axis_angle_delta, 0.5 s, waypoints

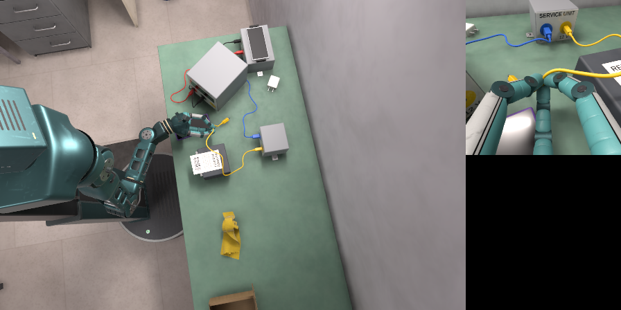R 396 155 71, 91 -24 -35, -39 -80 -46, 2, tips 0 -8 154, 8 5 154, -9 5 154. Base. Camera 419 -197 1253, 4 19 -98, 98 -19 0

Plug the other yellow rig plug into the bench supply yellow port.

position: 0.0 0.1 0.0; rotation: -0.70 -0.56 -0.44 0.4; gripper: 3.3; thumb: 0.0 -1.7 -0.2; index: 1.5 0.8 -0.3; middle: -1.3 0.7 -0.2
base: 0.0 0.0 0.0
